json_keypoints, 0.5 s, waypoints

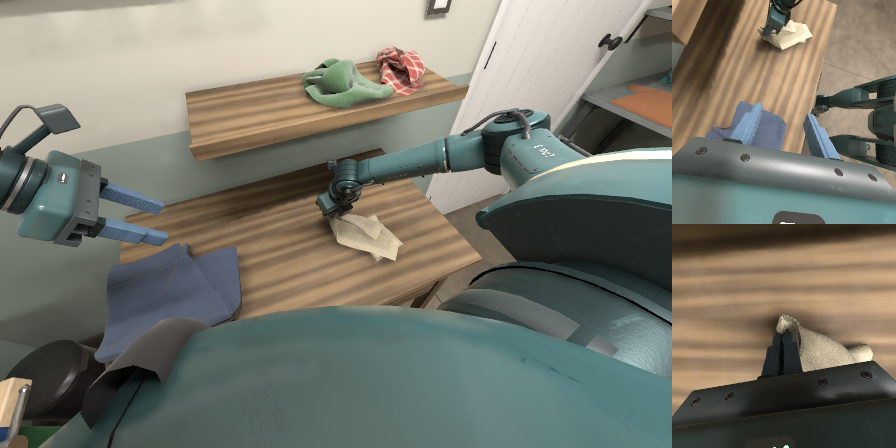R 521 -288 833, 37 1 -93, 3 -100 0, 3. L 437 69 1106, -3 -57 -82, -100 5 0, 58. Base. Head -32 52. Camera 94 -40 1396, 53 -33 -78, -52 -85 0
{"right": {"points": [476.0, -288.2, 944.1, 520.6, -276.1, 832.8, 521.2, -299.0, 832.9]}, "left": {"points": [440.8, 138.1, 1204.0, 397.9, 71.2, 1106.0, 476.0, 67.0, 1105.8]}, "base": [0.0, 0.0, 0.000], "head": [-0.551, 0.899]}

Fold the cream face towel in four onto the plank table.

{"right": {"points": [438.5, -267.4, 982.8, 481.1, -260.1, 870.3, 479.2, -281.6, 870.3]}, "left": {"points": [440.9, 138.2, 1204.2, 397.9, 71.3, 1106.1, 476.1, 67.1, 1106.0]}, "head": [-0.552, 0.899]}
